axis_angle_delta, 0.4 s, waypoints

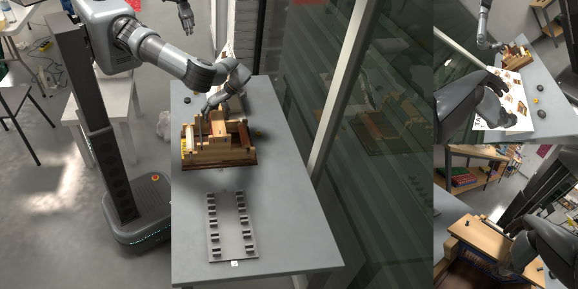R 345 -333 196, -4 -7 -100, -90 44 0, 75, tips 17 1 124, 28 92 125, 6 93 125, -13 40 66. L 513 238 336, 7 -8 -99, 16 98 -7, 52, tips 17 -12 124, 27 -81 125, 6 -81 125, -13 -40 66. Base. Camera -241 -1259 1105, 38 60 -70, 85 -53 0

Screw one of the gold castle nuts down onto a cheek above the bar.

right position: 0.0 0.0 0.2; gripper: 7.5; thumb: 0.0 -0.1 0.1; index: 0.0 0.0 0.0; middle: 0.0 0.0 0.0; ring: 0.0 0.0 0.0
left position: 0.0 0.0 0.0; gripper: 5.2; thumb: 0.0 0.0 0.0; index: 0.0 0.0 0.0; middle: 0.0 0.0 0.0; ring: 0.0 0.0 -0.1
base: 0.0 0.0 0.0
